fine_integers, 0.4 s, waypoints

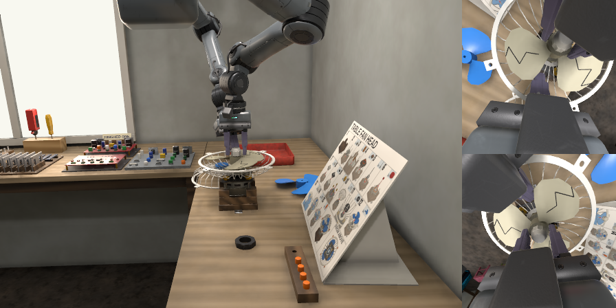R 203 81 175, 0 0 -100, 97 -25 0, 41. L 215 157 144, 8 -49 -87, -99 -16 0, 0. Base. Camera -10 -1040 473, 17 95 -26, 98 -18 -4
20272,8135,17539,-24799,-19282,33,4101,21464,15657,14376,20924,-17808,5633,0,0,0,0

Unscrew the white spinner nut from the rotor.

20259,8134,17526,-29651,-10317,24,101,21460,15665,14365,20923,-17809,5633,49,-1,2,0
